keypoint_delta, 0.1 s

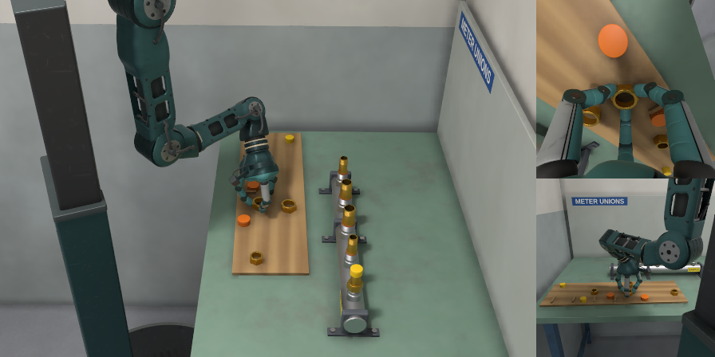R -24 1114 1396, 0 100 0, -34 0 94, 30, tips 0 -23 152, 19 11 152, -22 13 152. Base. Camera 1960, 0 60 80, 100 0 0

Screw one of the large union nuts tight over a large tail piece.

R501497500494500514504500486t500526486i469482478m531482480 B500500500
